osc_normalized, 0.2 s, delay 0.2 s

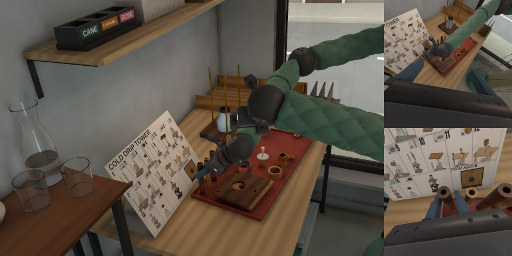R 974 285 107, 75 -14 -64, -18 -98 0, 32. L 760 486 431, 17 -75 -64, -97 -22 0, 110. Camera 710 1385 927, 21 -85 -49, -98 -20 -9

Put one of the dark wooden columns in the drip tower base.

[-0.001, 0.002, -0.002, -0.004, 0.004, 0.000, 0.81, 0.000, 0.000, 0.000, 0.000, 0.000, 0.000, -1.00]
